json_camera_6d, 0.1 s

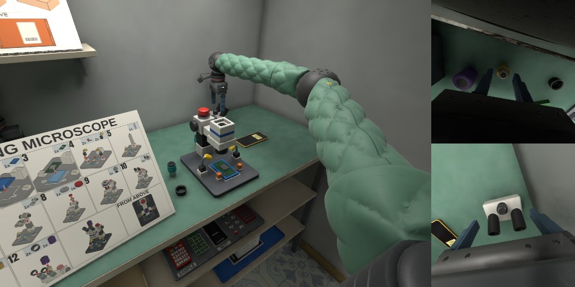R 11 -196 1056, 0 85 52, -36 -48 80, 110. L -673 65 694, -1 85 52, 80 -31 51, 43. Base. Camera 1295, 0 -85 -52
{"right": {"position": [0.011, -0.196, 1.056], "rotation": [-0.933, 0.186, -0.308, -0.359, -0.484, 0.798], "gripper": 0.110}, "left": {"position": [-0.673, 0.065, 0.694], "rotation": [-0.600, -0.421, 0.680, 0.800, -0.310, 0.514], "gripper": 0.043}, "base": [0.000, 0.000, 0.000]}

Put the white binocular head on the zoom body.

{"right": {"position": [0.011, -0.165, 1.074], "rotation": [-0.933, 0.187, -0.307, -0.360, -0.490, 0.794], "gripper": 0.110}, "left": {"position": [-0.673, 0.082, 0.705], "rotation": [-0.594, -0.424, 0.684, 0.805, -0.306, 0.509], "gripper": 0.043}, "base": [0.000, 0.000, 0.000]}
